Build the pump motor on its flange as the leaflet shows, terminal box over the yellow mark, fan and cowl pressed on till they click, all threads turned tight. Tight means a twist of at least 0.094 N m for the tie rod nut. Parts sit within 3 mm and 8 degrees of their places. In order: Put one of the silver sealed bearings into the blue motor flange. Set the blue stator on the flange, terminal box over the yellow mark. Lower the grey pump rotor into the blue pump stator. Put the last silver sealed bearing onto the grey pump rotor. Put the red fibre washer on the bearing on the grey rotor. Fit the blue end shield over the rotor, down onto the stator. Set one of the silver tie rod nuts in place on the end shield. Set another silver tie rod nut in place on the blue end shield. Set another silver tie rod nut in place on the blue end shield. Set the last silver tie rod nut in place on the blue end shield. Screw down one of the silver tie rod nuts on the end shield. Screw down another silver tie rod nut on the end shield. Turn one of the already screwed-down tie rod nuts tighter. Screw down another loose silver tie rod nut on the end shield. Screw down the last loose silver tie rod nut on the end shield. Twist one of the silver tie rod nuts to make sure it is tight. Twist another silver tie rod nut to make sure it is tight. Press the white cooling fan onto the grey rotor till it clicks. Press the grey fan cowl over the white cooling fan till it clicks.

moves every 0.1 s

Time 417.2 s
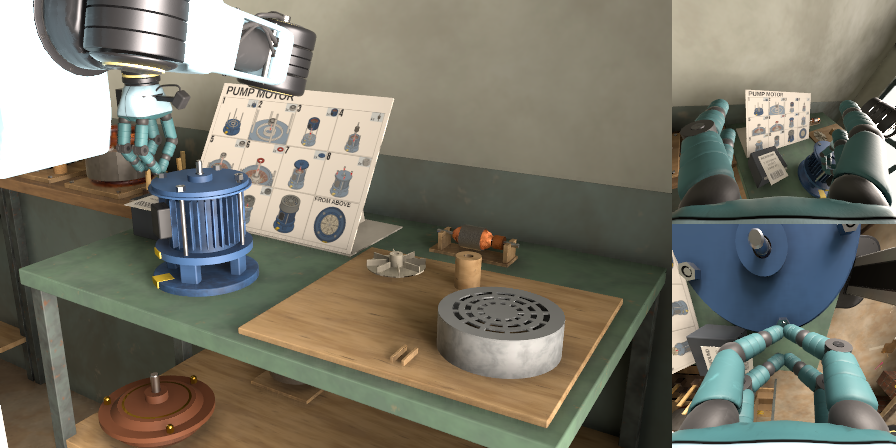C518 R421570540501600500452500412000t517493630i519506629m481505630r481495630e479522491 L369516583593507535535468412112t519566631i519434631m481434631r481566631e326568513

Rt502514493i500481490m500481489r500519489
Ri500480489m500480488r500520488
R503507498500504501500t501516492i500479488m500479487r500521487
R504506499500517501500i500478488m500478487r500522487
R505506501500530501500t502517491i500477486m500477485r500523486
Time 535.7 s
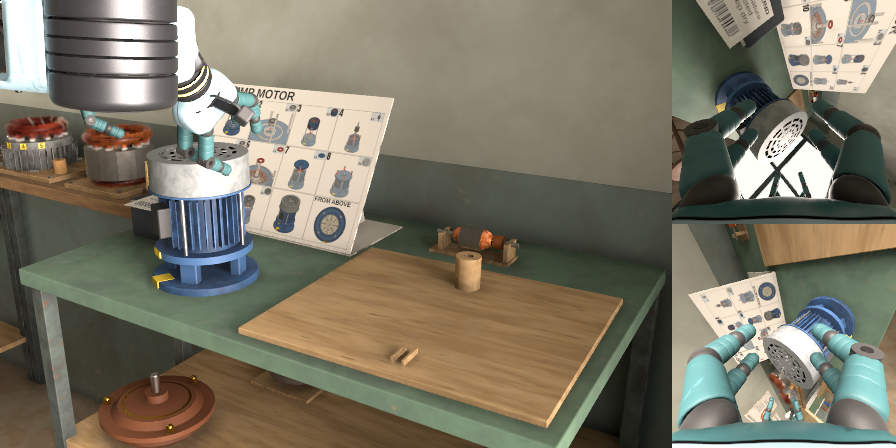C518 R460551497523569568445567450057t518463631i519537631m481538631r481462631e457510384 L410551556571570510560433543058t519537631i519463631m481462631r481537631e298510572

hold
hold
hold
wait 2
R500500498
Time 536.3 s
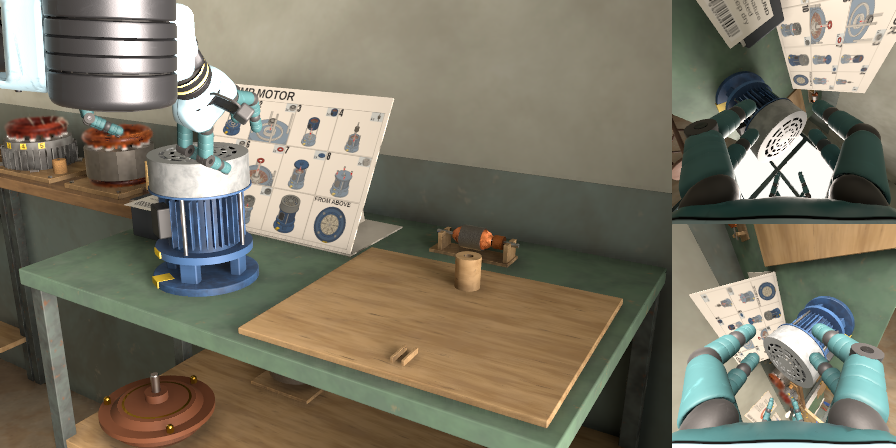C518 R461551497523570568445567450057t518463631i519537631m481538631r481463631e457509384 L409551557571570510560433543058t519537631i519463631m481462631r481537631e297509572

hold
hold
hold
hold
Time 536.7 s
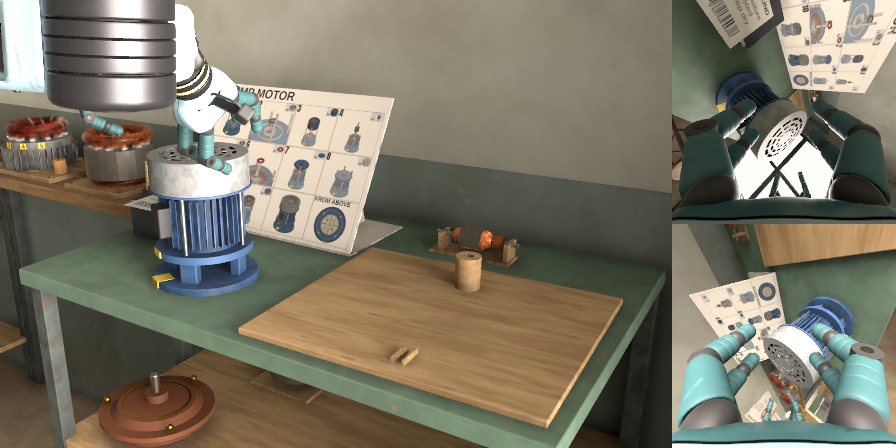C518 R461551497523570568445567450057t518463631i519537631m481538631r481463631e457509383 L410551557571570510560433543058t519537631i519463631m481462631r481537631e297509572

hold
hold
hold
hold
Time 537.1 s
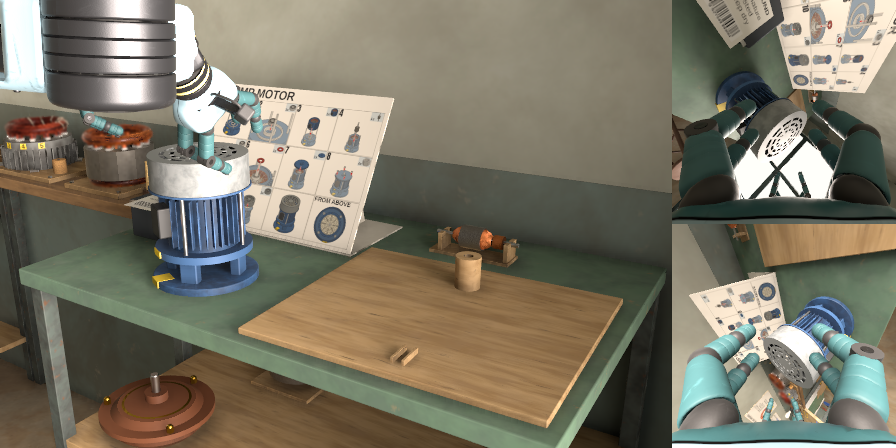C518 R461551497523570568445567450057t518463631i519537631m481538631r481463631e457509383 L409551557571570510560433543058t519537631i519463631m481462631r481537631e297509572

hold
hold
hold
hold
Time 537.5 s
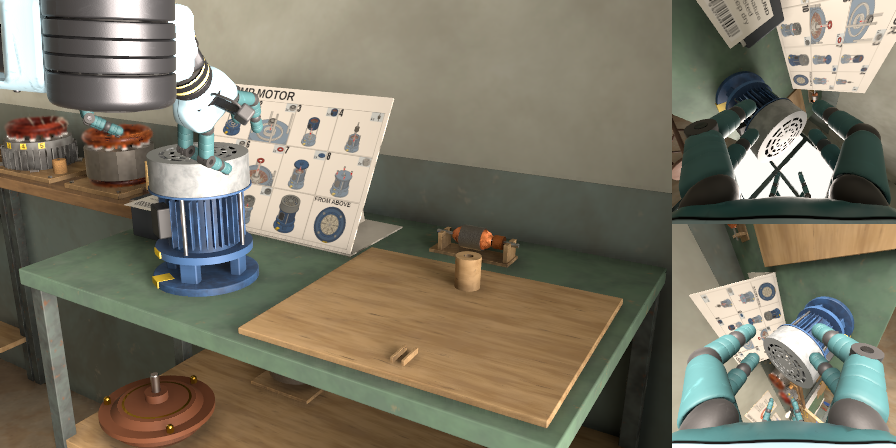C518 R461551497523570568445567450057t518463631i519537631m481538631r481463631e457509383 L409551557571570510560433543058t519537631i519463631m481462631r481537631e297509572

done
